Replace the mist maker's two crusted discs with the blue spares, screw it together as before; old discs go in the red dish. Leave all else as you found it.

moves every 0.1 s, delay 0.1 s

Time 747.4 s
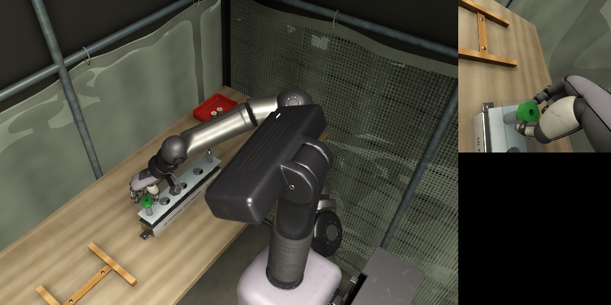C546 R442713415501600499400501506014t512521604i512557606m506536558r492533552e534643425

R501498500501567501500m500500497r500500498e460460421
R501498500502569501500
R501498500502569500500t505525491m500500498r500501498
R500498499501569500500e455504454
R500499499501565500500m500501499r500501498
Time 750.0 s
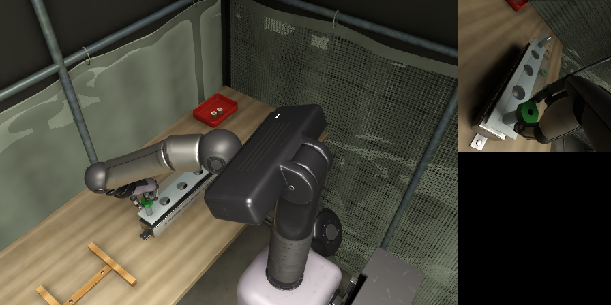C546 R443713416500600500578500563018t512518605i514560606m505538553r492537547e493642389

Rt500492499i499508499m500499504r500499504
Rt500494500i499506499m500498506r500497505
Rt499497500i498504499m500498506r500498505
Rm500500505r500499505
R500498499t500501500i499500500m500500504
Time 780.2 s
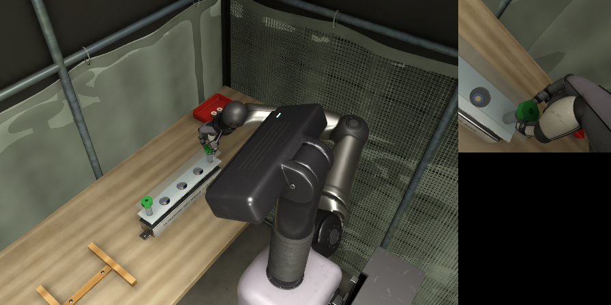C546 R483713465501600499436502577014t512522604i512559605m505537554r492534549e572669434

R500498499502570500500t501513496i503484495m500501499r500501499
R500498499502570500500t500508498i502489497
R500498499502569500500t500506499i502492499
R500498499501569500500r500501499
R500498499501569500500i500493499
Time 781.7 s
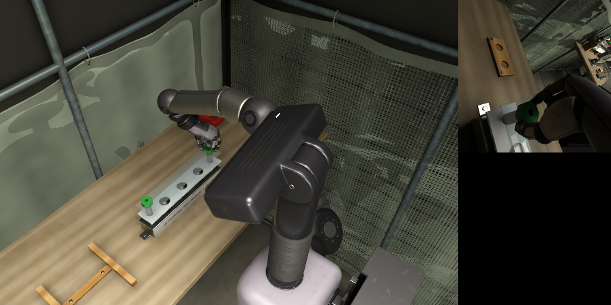C546 R483713465500600500599500485016t512520604i512558605m505538553r492536547e516649424

R500498499500498500500t501505499i500495499
R500498499500494500500t500501500i500499500e498495494
R500498499500476500500t500499500i500501500
R500498499500457500500t500497500i500502500
R501499498500441500500t500496500i500504500
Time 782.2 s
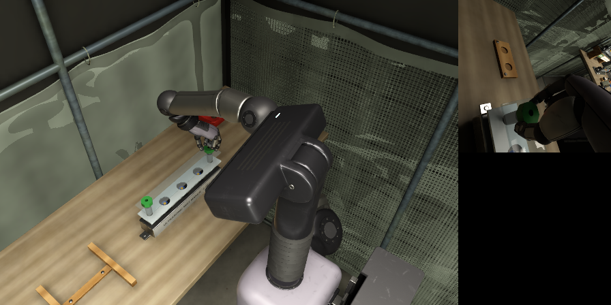C546 R483713466500600500600500499018t512518604i512560605m505538553r492536547e516647423

R501499498500434500500t500494500i500506500m500500501r500499501
R501499498500432500500m500499505r500499504e544476493
R500499498500431500500m500500505r500498505e553484501
R499499498500431500500i500502500m500500505r500498506
R499499498500431500500t501499500m500500505r500499504e563498507
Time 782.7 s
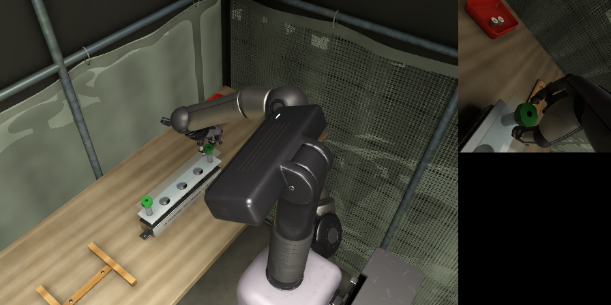C546 R483713466500600500561500579027t512513604i512566605m505537557r492535551e529637418

R499499497501432500500r500500503
R499499497501432500500m500500503e568517513
R499499498501432500500
R499499498500432500500m500500501e565542520
R498499498501436500500e560560525
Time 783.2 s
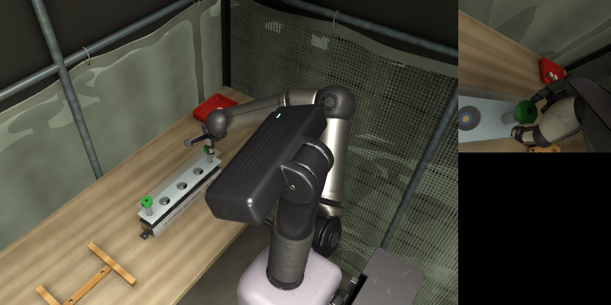C546 R483713465500600499469501595028t513512604i512567605m505537562r492534555e556640422

R498500499501441500500e550575528
R498500499501443500500e534579527
R500500500501441500500e518570522
R502500501500437500500e503548516
R503500501500434500500
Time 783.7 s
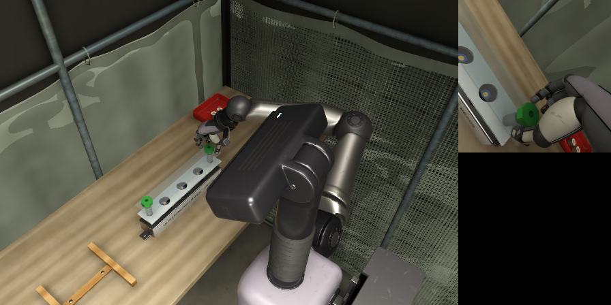C546 R483713465501600500408501538027t513512604i512567605m505537562r492534555e574666432

R501499500500432501500
R499498499500431502500
R497498498500438502500
R497498498500458503500
hold
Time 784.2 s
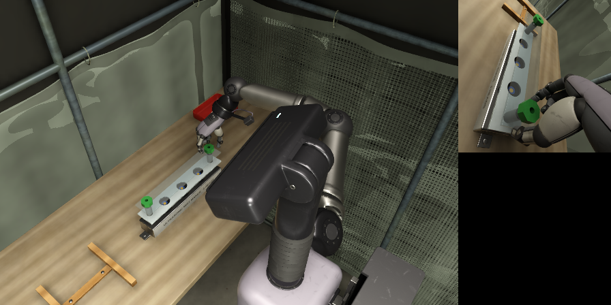C546 R483713466501600500413501451027t513512604i512567605m505537562r492534555e564669437

hold
hold
hold
R499499499500501499500t500503500i500497500
R499499499500505499500t500511500i500489500
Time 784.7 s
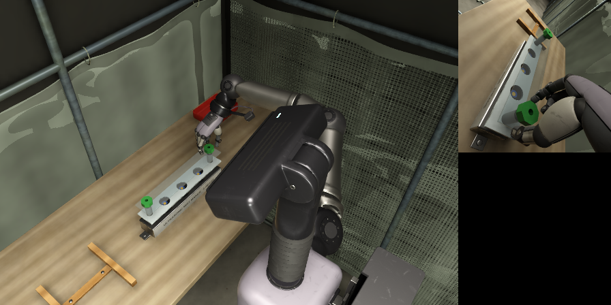C546 R483713465499600500419499441027t513512604i512567605m505537562r492534555e560668438

R500499499501524499500t500512500i500488500
R501500499501544500500t500511500i501488500
R501499499501559500500t500501500i500497500
R500500498500565501500t501505498i501490497m500500499e537513489
R499500498500567501500t502510497i502483495m500500497r500500497e528512491
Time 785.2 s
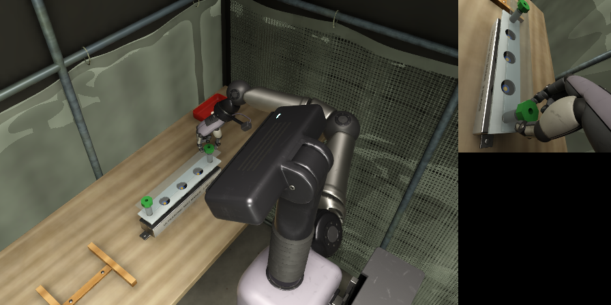C546 R483713465502600501401502485017t512520605i512562606m505537562r492534555e568669436

R499500498500567502500t502514496i503479494e517515496
R499499499501567502500m500500497e504507500
R500499499501568502500m500500497r500500498
R500499499501569501500r500500498e477476503
R500499499501570501500m500500497r500500498
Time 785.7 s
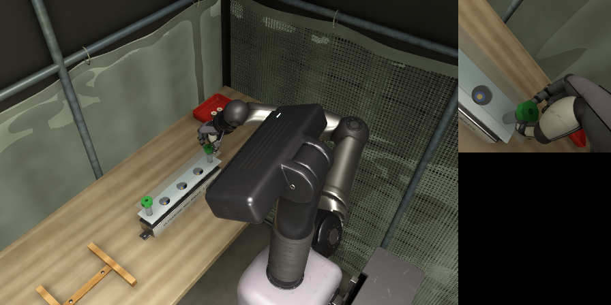C546 R483713465501600499430501571015t512521604i513559605m505537558r492534552e574672434

R500499499502570500500t502514496i502482495r500500498
R500499499502570500500
R500499499502569500500t502512497i502485496m500500498r500500498
R500499499501569500500t501507499i502490498m500500498
R500499499501569500500t500505499i501492498r500501498
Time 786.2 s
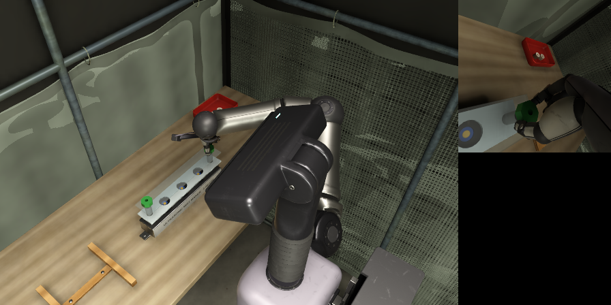C546 R483713465500600499521501598015t513520604i512558605m505537555r492534549e555656434

R500499499501569500500t500506499i501493498m500501499
R499500498501569499500e440489486
R500500498501568499500t501509498r499501500e439487479
R499499498501568499500t502511498i501492498e440490475
R499498499501566500500t502512498i501490498e445497477
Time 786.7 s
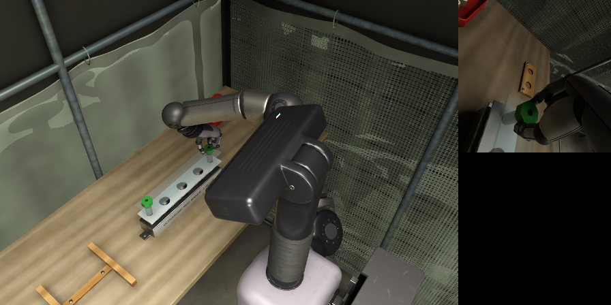C546 R483713465501600499593500537017t512518604i513558605m505538553r491536547e530649430

R499498499501549501500t502514497i501489497
R499498500501528501500t502516496i501487497m500500499
Rt503517496i502485496
Rt503511498i502490498r500500499
Rt503506499i501493499
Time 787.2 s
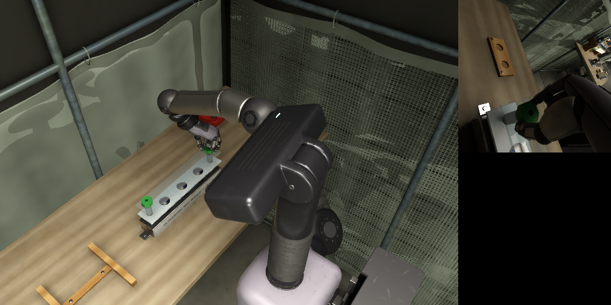C546 R483713465500600500599500485016t512520604i512558605m505538553r491536547e516649424

Rt503508498i501491498
R500499499500499500500t501505499i500495499e498498497
R500499499500498500500t500501500i500499500r500500501e497497495
R500499499500488500500t500499500i501501500e497490490
R500499499500468500500t500498500i501503500
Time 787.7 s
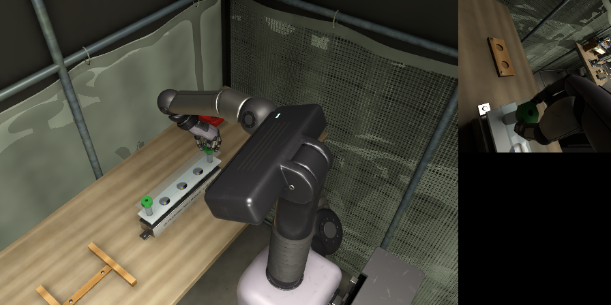C546 R483713465500600500599500486018t512518604i512559606m505538552r491536547e515649424

R500499499500449500500t500497500i500504500
R500498498500437500500t500494500i500506500m500499502r500499501e528470486
R500498498500433500500i500505500m500499505r500499504
R500498498500432500500m500498506r500499504e548479497
R500499498500432500500m500499506r501499505e556486502
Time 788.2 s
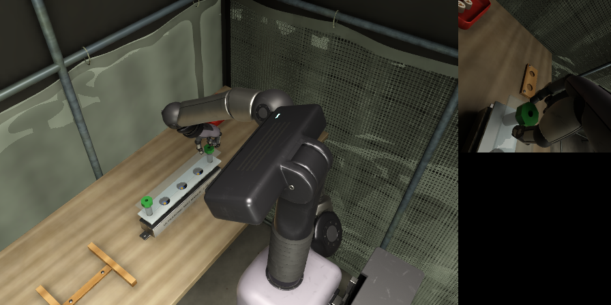C546 R483713466500600500582500557026t512513604i513566606m505537556r491535550e522639418

R499499498500431500500t501500500m500500505r501499504
R499499497500431500500r500499504e564501508
R499499497501431500500m500501502
R499499497501432500500r500500501e568520514
R499499498501432500500
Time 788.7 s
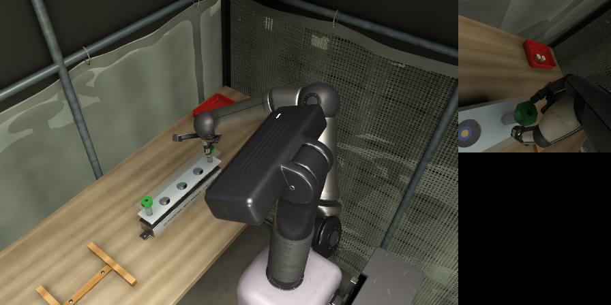C546 R483713466500600500499500600027t513512604i513566606m505537562r491534555e546636420

R499500498500434500500e565550523
R499500499501438500500e558568528
R499500499501442500500e546579529
R499499500501442500500e528578526
R500500500500440500500e512564520
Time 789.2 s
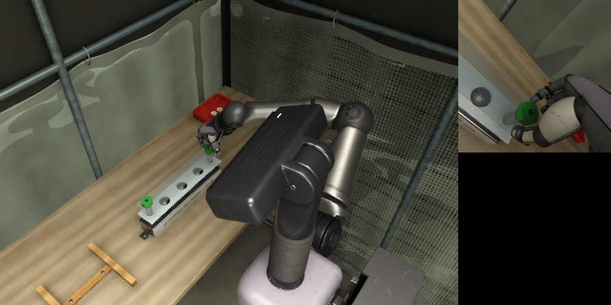C546 R483713465500600500421500562027t513512604i513566606m505537562r492534555e571656429

R501500501500436500500
R502500501500433501500
R500498500501431501500
R499498499500431502500
R497498498500446502500
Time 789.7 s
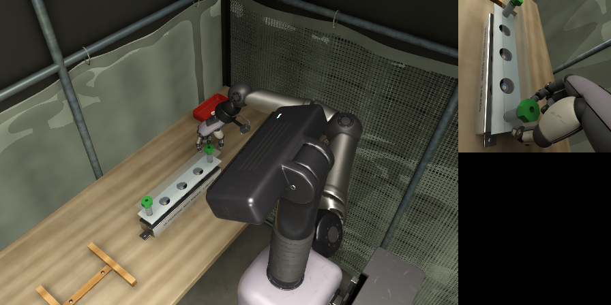C546 R484713466502600500403502476027t513512604i513566606m505537562r492534555e570670435

R497498497500467502500
hold
R500498498500495501500
R500499499
hold
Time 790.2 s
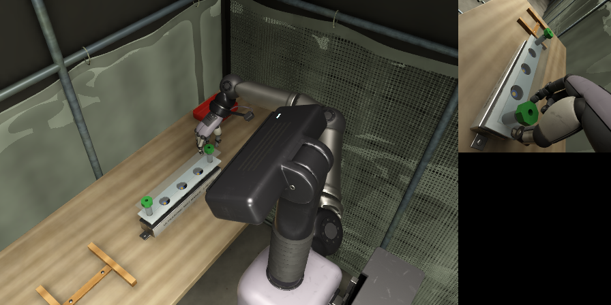C546 R483713465500600500419500441027t513512604i513566606m505537562r492534555e560668438

hold
R500499499500501500500t500506500i500494500
R500499499500506500500t500512500i500488500e506504500
R501500499500524499500t500512500i500488500
R501500499501544499500t500511500i500488500
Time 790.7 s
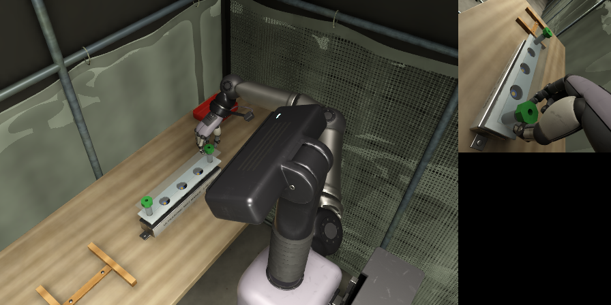C546 R483713465500600500417500444017t513519605i513560606m505537562r492534555e560668438

R501500499501559500500t501503499i501493498
R500500499501565501500t501512496i502482494m500500498r500500498e538515489
R499501499500567502500t502520492i504473489m500500497
R499500499500566502500t502522492i504472489r500500497e516514496
R499499499500567502500m500500497
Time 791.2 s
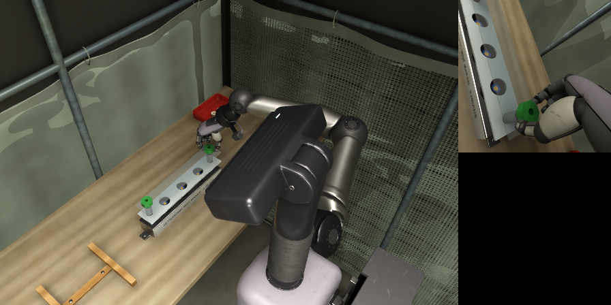C546 R483713465502600500403501522014t513521604i512559605m505537560r492534554e573672434

R500499499501568501500i504474490r500500498e490490502
R499499498501569501500t505521493m500500497r500500498
R499499498502569500500t508521493r500500498
R500499499502570500500
R500499499501569500500m500500498r500500498
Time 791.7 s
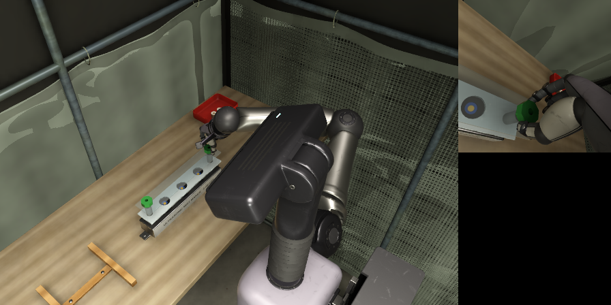C546 R483713465500600499462501593014t511521604i516558605m505537556r492534550e569667434

R500499499501569500500
R499499499501568500500
R499499499502562499500m500501498r500501498
R499499499501553499500
R499499499501546500500t505524492i501476491
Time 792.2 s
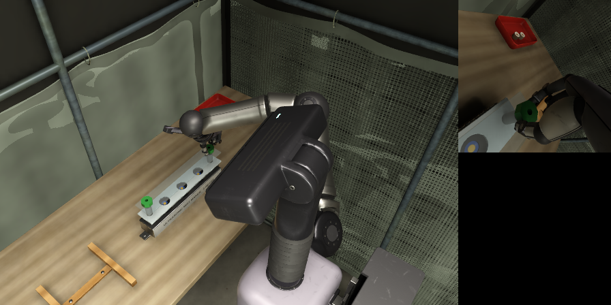C546 R483713465500600500552500585015t513520604i516557605m505537554r492534548e546652433

R499499499501543500500
R499499499501542500500t506524492r500501500e463493489
R499499499500540500500e462489484
R499499499500533500500e468489484
R500499499501525500500
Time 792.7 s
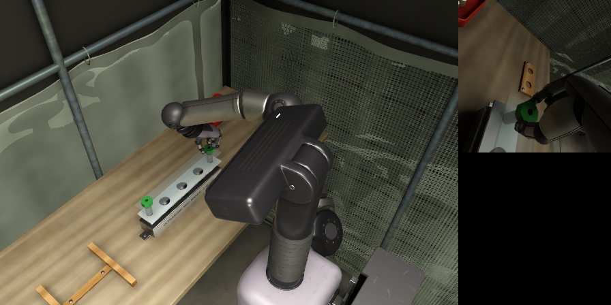C546 R483713465500600500592500540015t513520604i514558605m505538553r492536547e530649429

R500499500501518500500e483497492
R500499499500515500500
R500499499500514500500e486499493
R500499499500499500500e501500500
Rt508524492i502476491
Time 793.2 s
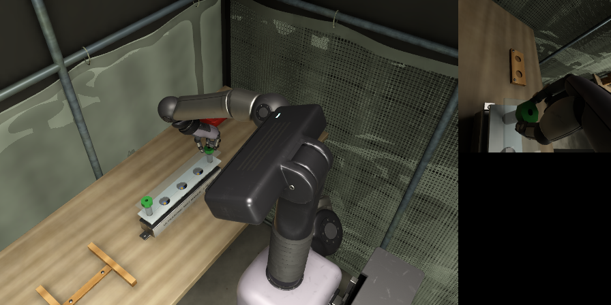C546 R483713465500600500599500516015t511520604i514558605m505538553r492536547e522647426

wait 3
Rt505520494i503481494
Rt502508498i501493498
Rt500499500i500501500
Rt500498500i500502500
Rt500497500i500503500
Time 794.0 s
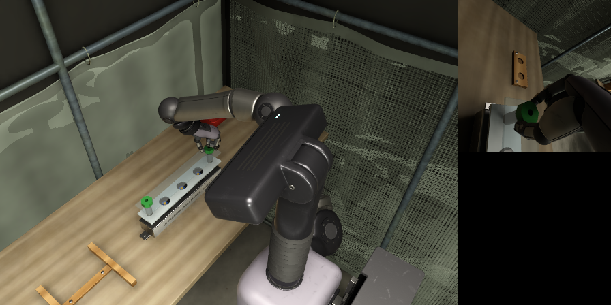C546 R483713465500600500597500523017t513519604i512559605m505538553r492536547e524647426

Rt501496500i500503500
Rt501489500i500510500m500499504r500499503
Rt500483500i500517500m500498506r500499504
Rm500499506r500499505
Rm500500505r500499505
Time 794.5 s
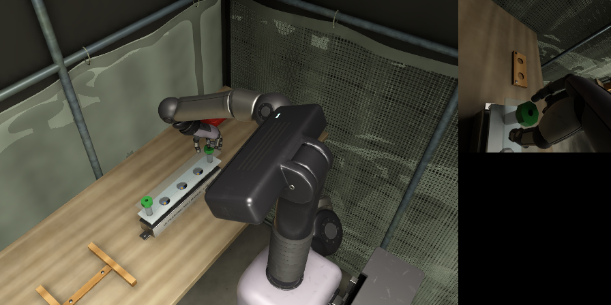C546 R483713465500600500597500522037t513505605i512573606m505536557r492535550e523647426

Rt500497500m500500504r500499504
hold
R500498498
R500489498500497500500
R500479497500492500500e502485489
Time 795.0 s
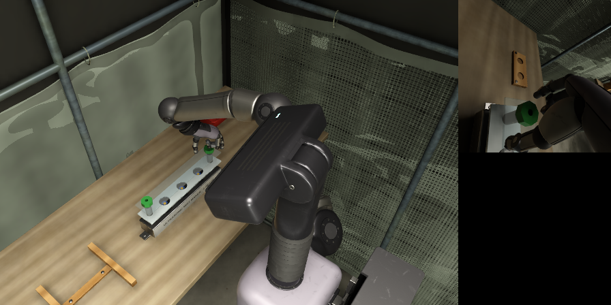C546 R483713465500600500597500522045t513500604i512578605m505536562r492534555e523647426

R500473494500474500500e514476485
R499473489500454500500e531472485
R500477484500438500500e550478492
R500480481500431500500e561486497
R499483478500428500500e567495501
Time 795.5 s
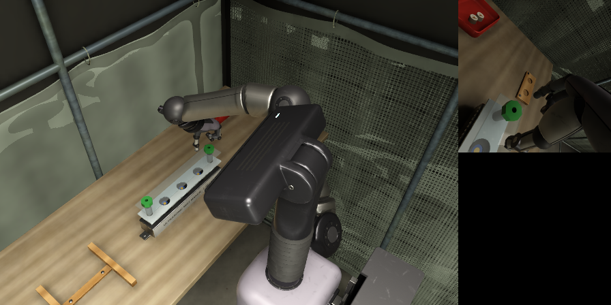C546 R483704462500600500573500568045t513500604i512578605m505536562r492534555e532639422

R498484477500427500500e570507505
R497486475500427500500e572531518
R497487474501427500500e570559530
R497488475501428500500e560579535
R498488477501430500500e546582529
